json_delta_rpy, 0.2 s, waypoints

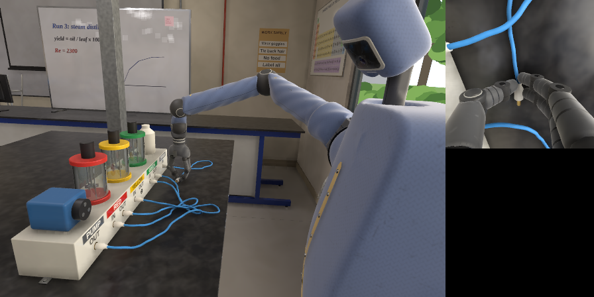R 817 -492 922, 0 -1 -100, -100 -5 0, 3, tips 0 -15 176, 15 5 178, -15 15 178. Base. Camera 193 603 1446, 32 -90 -28, -94 -35 4

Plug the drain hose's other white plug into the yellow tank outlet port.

{"arm": {"position": {"x": 0.2, "y": -0.5, "z": -2.6}, "rotation": {"roll": 0.1, "pitch": -0.1, "yaw": 0.1}, "grip": 0.00, "thumb": {"thumb_x": 0.0, "thumb_y": 31.2, "thumb_z": -17.7}, "index": {"index_x": 0.0, "index_y": -25.0, "index_z": -14.0}, "middle": {"middle_x": 0.0, "middle_y": -25.1, "middle_z": -11.6}}, "base": {"forward": 0.2, "left": 0.0, "turn_left": 0.0}}
